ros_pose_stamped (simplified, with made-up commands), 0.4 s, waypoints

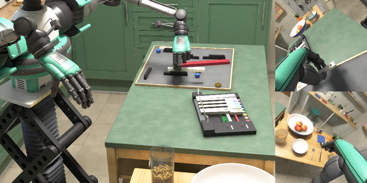R 403 -332 339, 1 0 -100, 100 1 1, 96, tips 15 -12 123, 21 106 124, 4 106 125, -13 107 122, -28 104 102. L 383 465 88, 1 0 -100, -36 93 -1, 8, tips 15 -35 124, 23 -58 125, 6 -59 125, -10 -42 56, -22 -42 51. Base. Camera 1086 -1215 915, -42 78 -46, 89 45 -4
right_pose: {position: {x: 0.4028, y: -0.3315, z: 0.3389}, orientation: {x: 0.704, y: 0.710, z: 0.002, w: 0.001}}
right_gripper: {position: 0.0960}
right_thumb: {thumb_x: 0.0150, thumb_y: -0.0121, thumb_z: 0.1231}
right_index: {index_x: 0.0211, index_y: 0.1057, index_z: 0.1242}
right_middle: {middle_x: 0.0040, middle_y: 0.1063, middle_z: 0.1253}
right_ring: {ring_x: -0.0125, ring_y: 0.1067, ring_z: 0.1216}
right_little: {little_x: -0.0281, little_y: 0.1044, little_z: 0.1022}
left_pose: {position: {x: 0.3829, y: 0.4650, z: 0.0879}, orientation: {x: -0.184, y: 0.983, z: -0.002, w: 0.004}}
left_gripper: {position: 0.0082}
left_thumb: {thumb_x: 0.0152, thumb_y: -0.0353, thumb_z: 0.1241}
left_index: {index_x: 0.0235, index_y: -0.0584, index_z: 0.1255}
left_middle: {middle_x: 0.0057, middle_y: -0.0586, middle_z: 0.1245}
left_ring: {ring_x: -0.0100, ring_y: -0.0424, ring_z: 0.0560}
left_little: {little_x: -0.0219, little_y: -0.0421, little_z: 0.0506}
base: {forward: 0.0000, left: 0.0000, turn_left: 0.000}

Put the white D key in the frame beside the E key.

right_pose: {position: {x: 0.4025, y: -0.3318, z: 0.3390}, orientation: {x: 0.704, y: 0.710, z: 0.003, w: 0.001}}
right_thumb: {thumb_x: 0.0149, thumb_y: -0.0120, thumb_z: 0.1231}
left_pose: {position: {x: 0.4902, y: 0.3614, z: 0.0884}, orientation: {x: -0.207, y: 0.978, z: -0.007, w: 0.011}}
left_gripper: {position: 0.0000}
left_thumb: {thumb_x: 0.0172, thumb_y: -0.0520, thumb_z: 0.1182}
left_index: {index_x: 0.0219, index_y: -0.0493, index_z: 0.1224}
left_middle: {middle_x: 0.0054, middle_y: -0.0520, middle_z: 0.1221}
left_ring: {ring_x: -0.0105, ring_y: -0.0419, ring_z: 0.0567}
left_little: {little_x: -0.0213, little_y: -0.0413, little_z: 0.0509}
base: {forward: 0.0000, left: -0.0001, turn_left: 0.000}
